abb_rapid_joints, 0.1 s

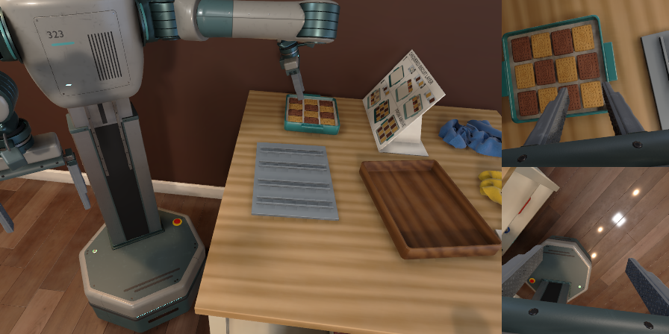R joints 87 40 -80 123 -87 98 -97, 495 -164 264, 0 0 -100, 0 -100 0, 128. L joints 99 40 105 126 118 74 61, 115 727 161, 13 32 -94, 82 -57 -8, 51. Torso joints 790. Base. Camera 1077 -31 774, -67 38 -64, 47 88 3
T_ROB_R: MoveAbsJ [87.1,40.2,-79.6,123.0,-87.2,98.3,-97.2], vmax, fine, tool0;
T_ROB_R: g_MoveTo 128.0;
T_ROB_L: MoveAbsJ [98.9,40.0,104.5,126.5,117.8,74.4,60.9], vmax, fine, tool0;
T_ROB_L: g_MoveTo 51.3;
Set_torso [790.2];
Set_base [0.0,0.0,0.0];

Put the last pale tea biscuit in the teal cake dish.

Stop;
